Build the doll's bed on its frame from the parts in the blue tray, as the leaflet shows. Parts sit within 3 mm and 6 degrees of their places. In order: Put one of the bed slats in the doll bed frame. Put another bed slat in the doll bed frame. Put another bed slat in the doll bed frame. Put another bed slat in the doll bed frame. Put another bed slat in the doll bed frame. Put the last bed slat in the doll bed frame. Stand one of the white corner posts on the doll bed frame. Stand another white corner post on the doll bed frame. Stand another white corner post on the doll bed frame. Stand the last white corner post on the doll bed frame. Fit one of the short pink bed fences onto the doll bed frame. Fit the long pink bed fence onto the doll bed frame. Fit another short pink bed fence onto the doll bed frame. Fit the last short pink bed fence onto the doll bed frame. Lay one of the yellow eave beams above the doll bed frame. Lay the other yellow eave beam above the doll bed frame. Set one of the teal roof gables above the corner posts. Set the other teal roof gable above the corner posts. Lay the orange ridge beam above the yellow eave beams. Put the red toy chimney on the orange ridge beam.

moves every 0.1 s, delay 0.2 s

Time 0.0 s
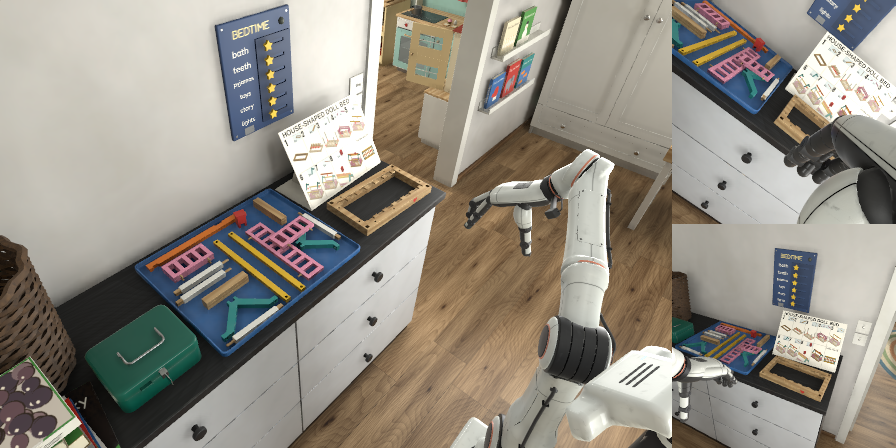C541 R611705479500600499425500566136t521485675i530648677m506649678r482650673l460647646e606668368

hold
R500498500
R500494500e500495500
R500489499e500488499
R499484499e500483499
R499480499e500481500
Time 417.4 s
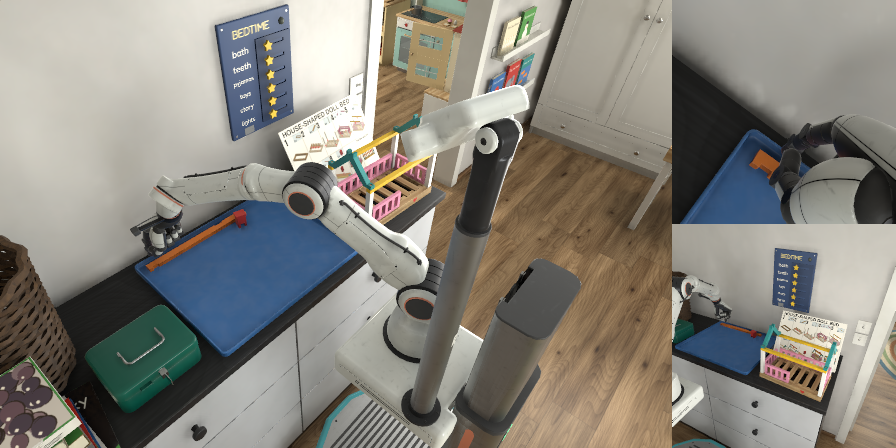C541 R379751498516598486428521567000t546611634i541656672m508557591r486554584l469553577e489650455

R502508499500499501500
R501506500
R502503500500500500500
hold
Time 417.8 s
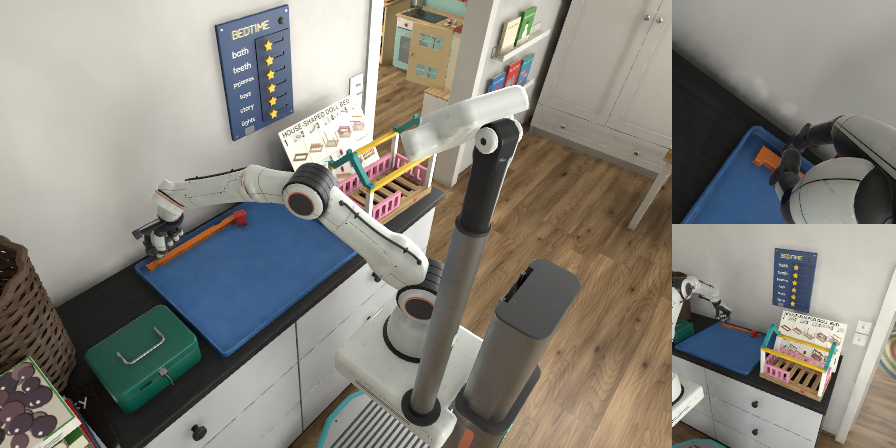C541 R379754498515598486428521566000t546611634i541656672m508557591r486554584l469553577e489651455

R501498500
hold
hold
hold
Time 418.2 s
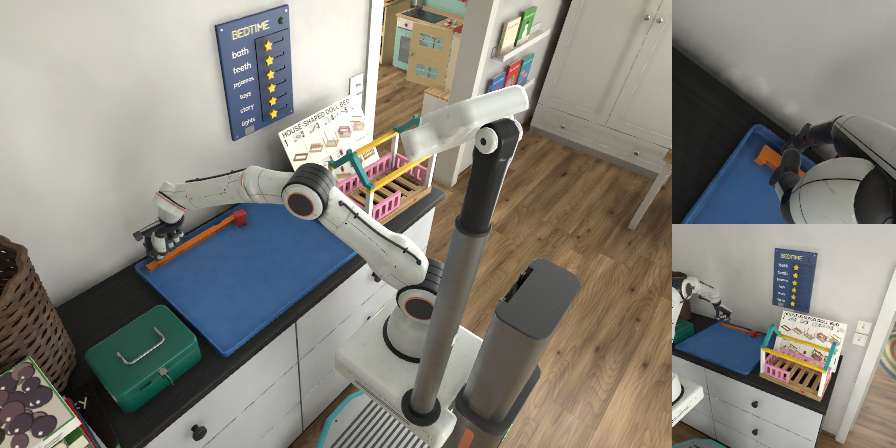C541 R379755498516598486428521566000t546611634i541656672m508557591r486554584l469553577e489651455

hold
R502501500
R502502500
R501502500
R501501500
R501501500
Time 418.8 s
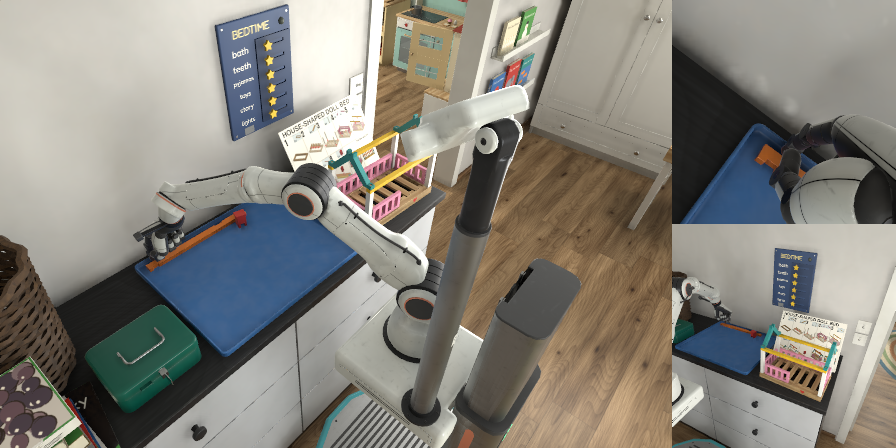C541 R380756498516598486428521566000t546611634i541656672m508557591r486554584l469553577e489651455

R502501500
Ri501501500
Ri501502500
R501499500
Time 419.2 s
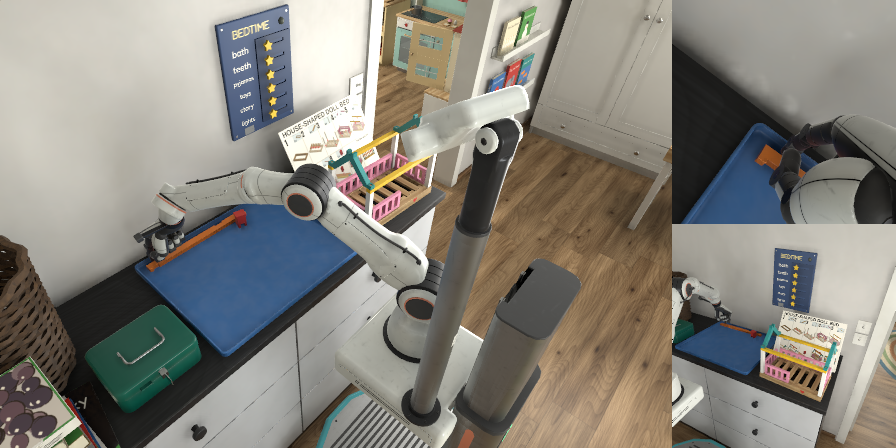C541 R379756498515598486428521566000t546611634i540655673m508557591r486554584l469553577e488651455

hold
R504499498
R509499494i500503499
R512498491i500500499
R513498490i500499500
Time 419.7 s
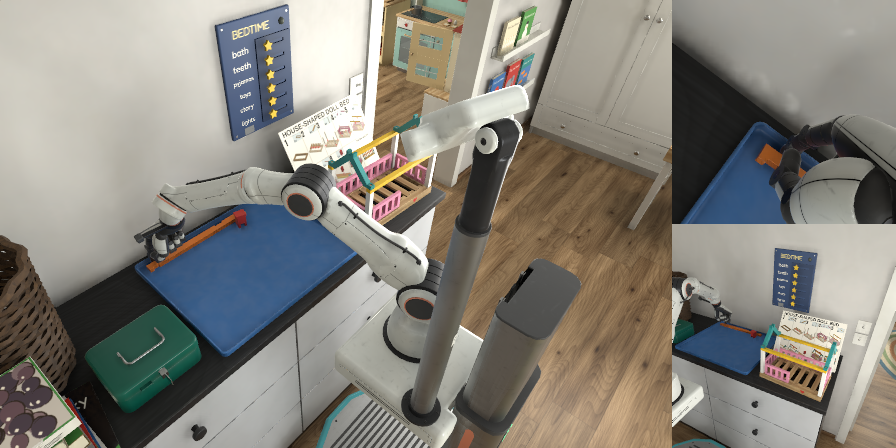C541 R380757497515598486428521566000t546611634i541656673m508557591r486554584l469553577e489651455

R513498491
R513499491
R514499490
R513499490
